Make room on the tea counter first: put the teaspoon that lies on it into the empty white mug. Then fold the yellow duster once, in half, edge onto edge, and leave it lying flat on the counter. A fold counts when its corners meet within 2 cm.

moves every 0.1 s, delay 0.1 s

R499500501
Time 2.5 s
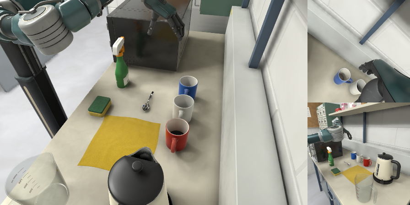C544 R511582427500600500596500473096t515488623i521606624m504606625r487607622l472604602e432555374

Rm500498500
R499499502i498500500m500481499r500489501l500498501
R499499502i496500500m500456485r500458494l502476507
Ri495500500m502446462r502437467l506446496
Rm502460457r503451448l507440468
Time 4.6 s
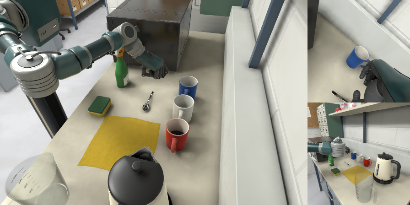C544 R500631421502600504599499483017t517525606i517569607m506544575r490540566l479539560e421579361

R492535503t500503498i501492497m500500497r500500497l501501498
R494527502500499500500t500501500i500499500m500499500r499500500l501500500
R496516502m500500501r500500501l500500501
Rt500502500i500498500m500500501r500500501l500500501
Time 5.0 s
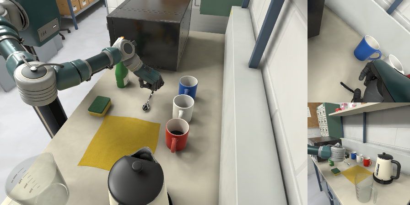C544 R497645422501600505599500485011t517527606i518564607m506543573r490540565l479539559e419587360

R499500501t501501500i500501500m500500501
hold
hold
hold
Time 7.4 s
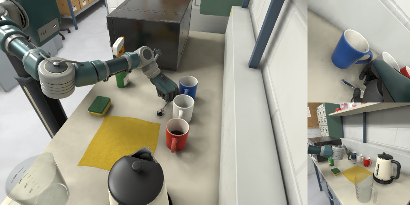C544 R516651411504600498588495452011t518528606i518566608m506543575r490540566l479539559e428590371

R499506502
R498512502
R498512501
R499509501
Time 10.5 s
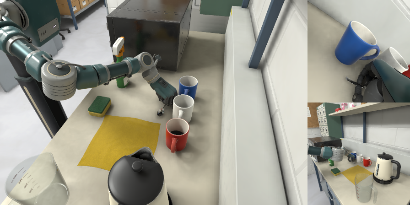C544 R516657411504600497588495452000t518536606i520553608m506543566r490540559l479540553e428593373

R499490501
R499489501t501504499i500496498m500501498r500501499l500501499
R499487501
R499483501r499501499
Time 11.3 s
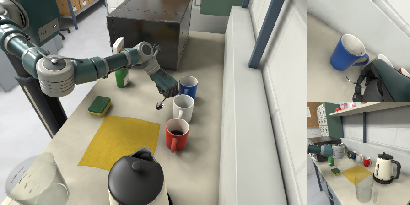C544 R516645411505600497588495452000t518536606i519553608m506545564r490542557l478541552e428587371

hold
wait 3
R499500502
hold
hold
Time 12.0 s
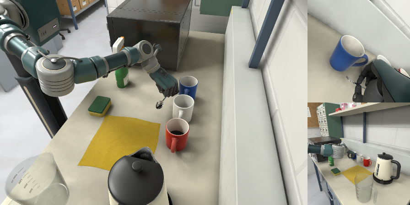C544 R516645411504600497588495452000t518536606i519553608m506545564r490542557l478541552e428587371

hold
R496488503501500500500
R494475505504500499500
R494461507507499498500
R495454507511499497500e492490487
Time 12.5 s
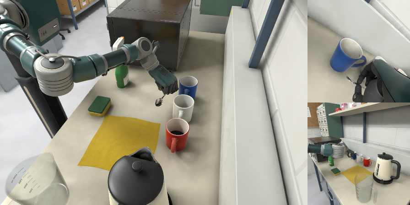C544 R514638413506600501588496452000t518536606i519553608m506545564r490542557l478541552e427584368

R504453507518498495500
R515457504523497493500
R525464499525498490500
R530470494525500488500
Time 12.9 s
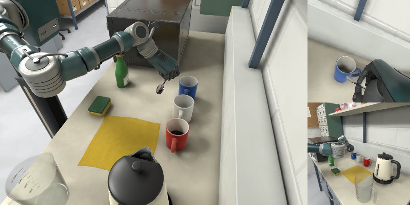C544 R518619416515595528589500455000t518536606i519553608m506545564r490542557l478541552e422582363

R533477487524502486500
R533482481522502484500
R526496480518502486500
R518509482513503489500
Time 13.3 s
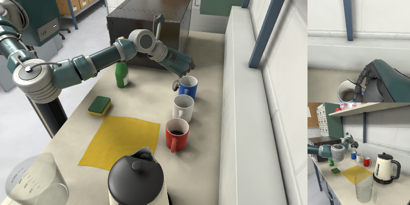C544 R533609410534575557588496453000t518536606i519553608m506545564r490542557l478541552e419588361

R509519490507502493500
R502522496
R498523498
R497523497
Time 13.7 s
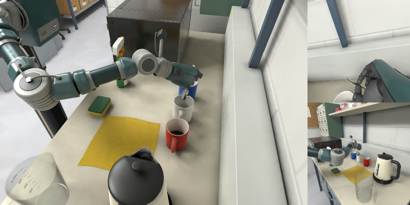C544 R537616405541567562587493451000t518536606i519553608m506545564r490542557l478541552e417593361

R497521496
R496520496
R497518497
R497516497
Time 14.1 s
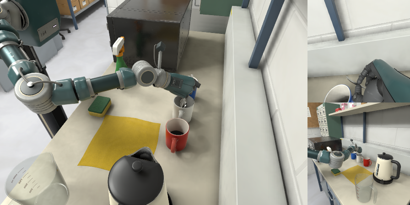C544 R536626403541567562587493451000t518536606i519553608m506545564r490542557l478541552e415598361

R498510499
hold
hold
hold
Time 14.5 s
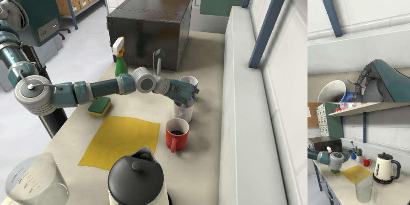C544 R535630402541567562587493450000t518536606i519553608m506545564r490542557l478541552e414599361

Rt500501500i500498499
Rt501500500i500499500
Rt500499500i500501500
Rt500498500i500502500
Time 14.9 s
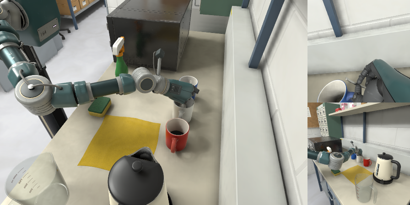C544 R535630402541567562587493450000t518536606i519553609m506545564r490542557l478541552e414599361

Rt500497500i500503499
Rt500497500i500503500
Rt500492501i499510500m500499504r500499502l500499502
Rt499492501i498512500m500499507r501497503l501498503
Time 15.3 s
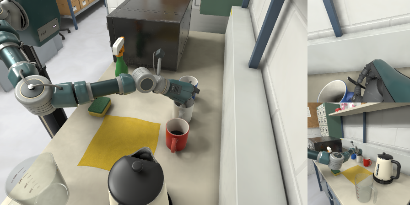C544 R535630402541567562587493450003t518533606i519557608m506545564r490542557l478541552e414599361

Rm500499507r500499506l501499505
Rt499499500m500500505
Ri500501500m500500503r500500503l500500503
Rm500500502r500500502
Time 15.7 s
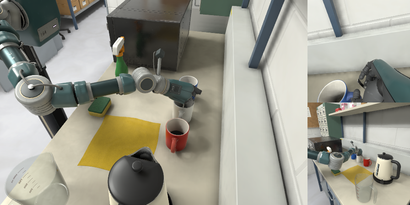C544 R535630402541567562587493451014t517526607i517568608m506543573r490540563l479539558e414599361

Rr500500502l500500502
Rm500500501r500500502
R499494502
R498484501
R494476498
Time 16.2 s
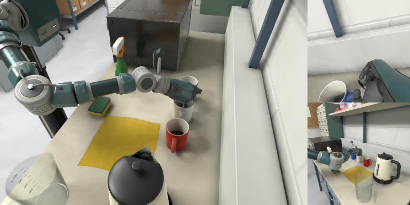C544 R535627402541567562587493450014t517526607i517568608m506543574r490540566l478539560e414597361

R487474492
R477478485
R469484479
R465489477
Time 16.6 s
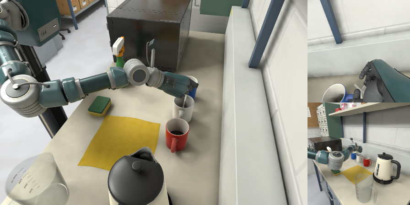C544 R529618397541567562586493450014t517526607i517568608m506543574r490540566l478539560e410594356

R465491478
R471493482
R478494486
R487497492
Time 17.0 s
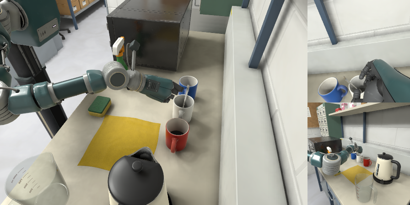C544 R514615388541567562586493450014t517526607i517568608m506543574r490540566l478539560e394590346

R494499498
hold
hold
hold
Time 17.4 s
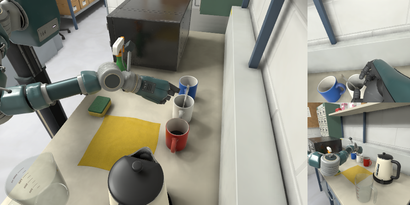C544 R513615387541567562587493451014t517526607i517568608m506543574r490540566l478539560e392590345

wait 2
Re500496500
Re499493501
R499500501e499492501
Re499492501
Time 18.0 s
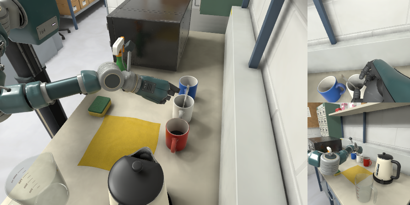C544 R513615387541567562587493451014t517526607i517568608m506543574r490540566l478539560e392588345

Re500491502
Re500489502
Re500489502
Re500490503
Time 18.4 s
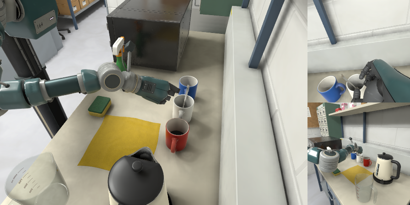C544 R513615387541567562587493451014t517526607i517568608m506543574r490540566l478539560e392583346

Re500488503
Re500487503
Re500487503
Re501488504
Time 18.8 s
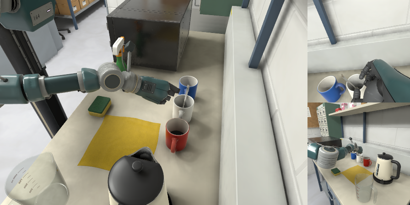C544 R513615387541567562587493451014t517526607i517568608m506543574r490540566l478539560e392579347

R499499502e501487504
Re501487504
Re501487504
Re502488504
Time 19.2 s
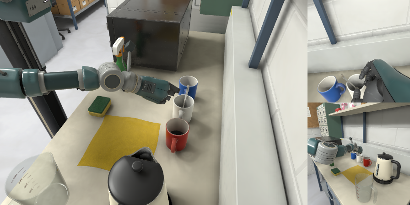C544 R513615387541567562587493451014t517526607i517568608m506543574r490540566l478539560e392573349

R499499502e502490503
Re501493502
hold
Re501496501
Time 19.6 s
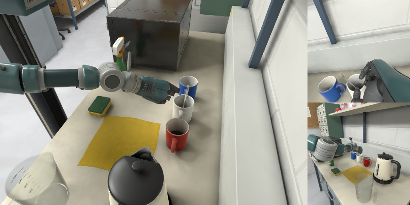C544 R513615387541567562587493451014t517526607i517568608m506543574r490540566l478539560e392570350

hold
hold
hold
hold
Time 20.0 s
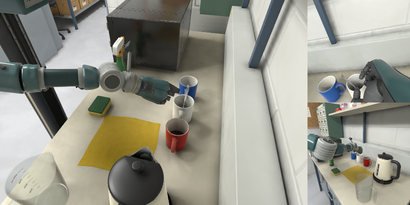C544 R513615387541567562587493451014t517526607i517568608m506543574r490540566l478539560e393569350

hold
Rt501496505i499505507
Rt501485515i497518516
Rt501472517i498530515
Rt501470510i500529506
Rt499478502
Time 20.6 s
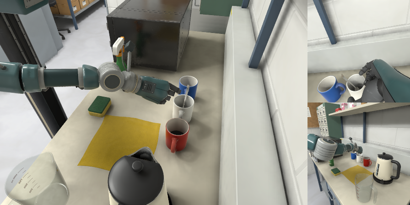C544 R513615387541567562587493451057t518499625i515599625m506543574r490540566l478539560e393569350

Rt497490499i501507499
Rt497495499
hold
R497501501501501501500t499504501i499497501
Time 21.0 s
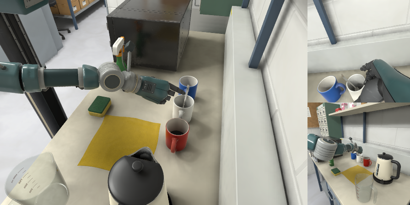C544 R513615387541567562587493451071t515488623i516604624m506543574r490540566l478539560e393569350

R492506500501503506500t500511501i500492501
R485512498501505512500t500514501i500488501
R478517494501508517500t500511500i500488500
R472520489500511521500i500489500
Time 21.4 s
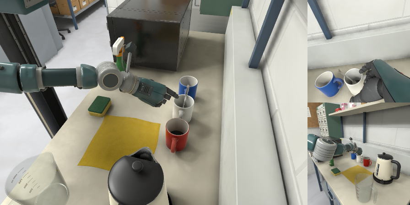C544 R508619385536570561584504446054t515499625i515593626m506543574r490540566l478539560e391570350

R467521485499514523500i500489500
R463520482498517524500t500502498i500489500
R461518479497519523500t500508500i500496500
R459516477495520522500
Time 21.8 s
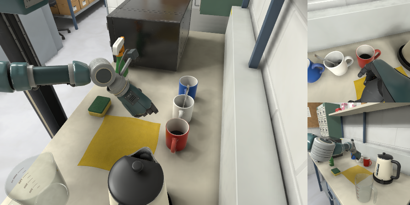C544 R493628378524580555564530429041t515505624i515579626m506543574r490540566l478539560e387568347

R458514474493521520500t500509500i500491499m500500499r500500499l501500499
R457511473492522519500t500501500i500497500m500501500r500501500l501500500
R456509472490523517500t500503500m500500501
R455507472489523515500t500502500i500503500m500500501r500500501
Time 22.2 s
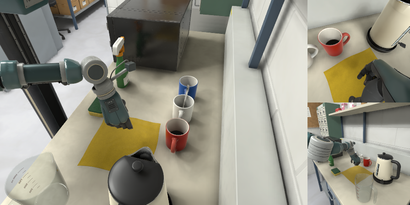C544 R472635365514591538522535409031t515513625i515576625m506544574r490540566l479539559e382565344

R455505472487523514500t500503500
R455504472486523512500
R457505473485522510500
R460506476485520509500
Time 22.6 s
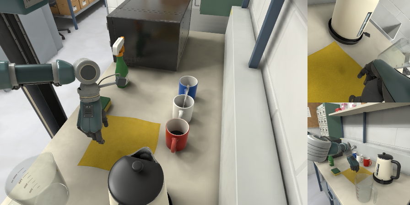C544 R453637352507598517485517403029t515516625i515577625m506544575r490540566l479539560e378563343

R466509480486516507500
R474513485489512505500
R483515492493507503500
R490514497496504501500
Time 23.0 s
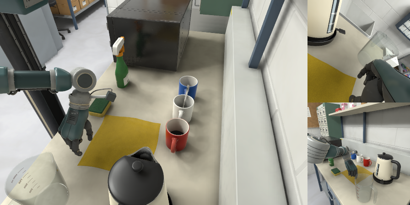C544 R441642345500600501467501406029t515516625i515577625m506544575r490540566l479539560e377565343

R495508499
hold
hold
R499507501
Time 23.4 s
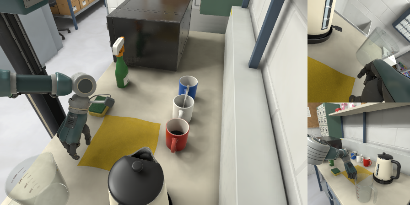C544 R440645344500600499465499406029t515516625i515577625m506544575r490540566l479539560e376566344

R499515501
R498517501
R499513501
R499510501
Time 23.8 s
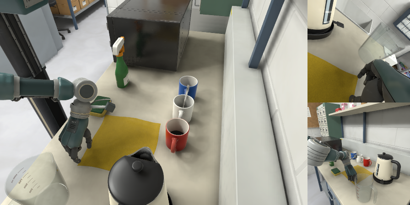C544 R440651344500600499465499406029t515516625i515577625m506544575r490540566l479539560e377569345

R499508501
R499505501
hold
R499505501499500501500
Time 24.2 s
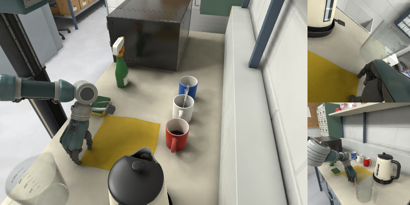C544 R440652344501600499465500406029t514516624i515577625m506544575r490540566l479539560e378569346

hold
hold
R498504503t502502500i500498500
R499504504t502505500i500496500
R499504505t501504500i500496500
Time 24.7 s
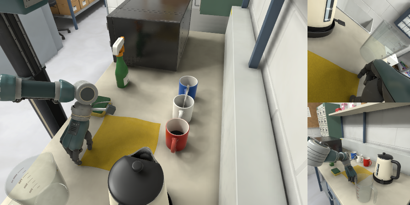C544 R440652344500600499465499406028t514517624i515576625m506544575r490540566l479539560e378570346

R499504505t501504500i500496500
R499504504t501504500i500496500
R499504504i500496500
R499504505t501503500i500496500
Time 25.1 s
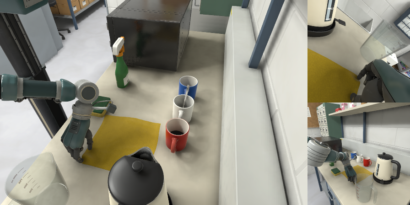C544 R440652345500600499465499406022t514521624i515573625m506544575r490540566l479539560e378570346

R500504505i500496500
R500504505t501502501i500496500
R500504505t501502501i500495500
R499504505t501502501i500495500
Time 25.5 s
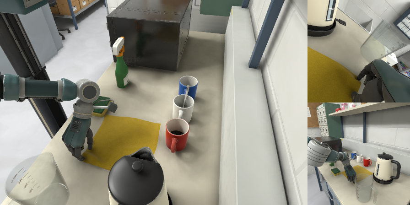C544 R441652346500600498465498406016t514525624i515570625m506543575r490540566l479539560e379570346

R499504505t501502501i500495500
R499504505t500502501i500495500
R500505505t500503500i500495500
R500505505t500503500i500495500
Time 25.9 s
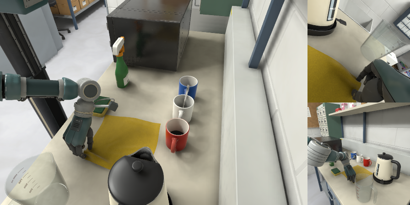C544 R441652348500600498465499406007t515531624i515563626m506543575r490540566l479539560e380571347

R499505505t501503501i501494500
R500505506i501493500
R500505507t501504500i501492499
Rt501505500i501492499
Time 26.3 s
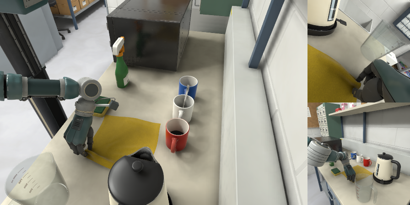C544 R442652349500600498465498407001t514535624i516560627m506543575r490540566l479539560e381571347

Ri501492499
Rt500504500i501492499
Rt500505500i501493498
Rt501502500i501496499
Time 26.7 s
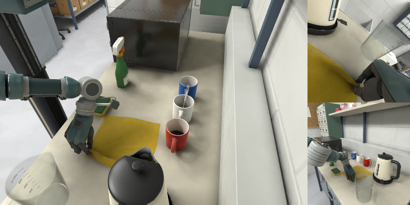C544 R442652349500600498465498406000t515539625i516554626m506543575r490540566l479539560e381571347

Rt501507498i502489497m500500499r500500499l500500499
Rt502514495i503482494m500500497r500500497l500500497
R498504502t503518493i504477491
R499496504498499501500t502518493m500500497r500500497l501500497
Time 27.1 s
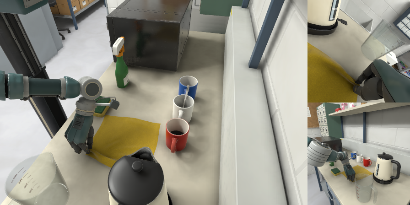C544 R442652349500600498465498406000t514540625i516554626m506544572r490540564l479540557e381571347

R500487508495498502500i504478491m500500497r500500497
R502475516491497502500m500500497r500500497l500500498e513494501
R503469523489497503500m500500497r500500497l500500498e522490502
R505471530489497503500m500500497r500500497l500500498e530490506
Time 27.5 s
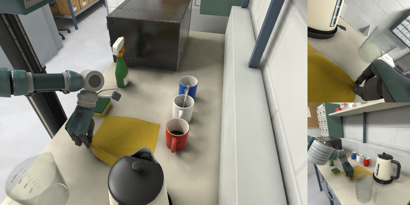C544 R443644354497599487469487406000t514539625i517552626m506544568r490540560l479540555e386569348

R507479535489497503500m500500497l500501498e538491512
R508489538488496504500m500500497r500501498l500501498e552483519
R507497538488496504500m500500497l500501498e561476527
R506504530488497503500m500501498e553481530
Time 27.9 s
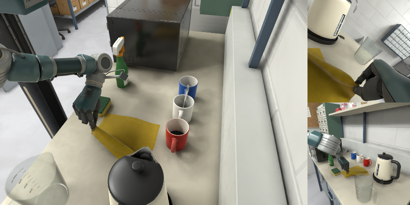C544 R446638367493596473474472408000t514539625i517552626m506544565r490540558l479541552e400565352

R503509521491498502500m500501498r499501499l500501499e537493528
R500507511495499502500e518499516
Rr500501499e506499505
Rr500502499
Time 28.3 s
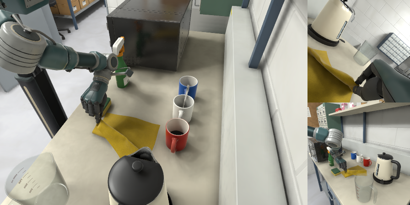C544 R448640374491592462478461411000t514539625i517552626m506545563r490541557l478542551e417561362

hold
hold
R500500508502502499500
R500500513503505499500
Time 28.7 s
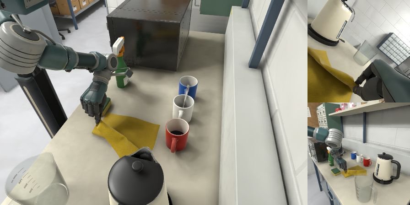C544 R448641375491593463476462410000t514539625i517552626m506545563r490543556l478542551e418561362

R500502517504506499500e508499508
R499504518504506499500e511496510
R500502512e508497507
hold
